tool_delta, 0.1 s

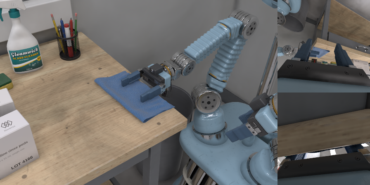R -12 612 789, -78 7 -62, 62 0 -79, 94. L 256 539 541, -44 82 37, -64 0 -77, 64. Camera 1529, 0 62 78, 100 -1 0

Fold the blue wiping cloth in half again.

R504500500500500500490 L500500500
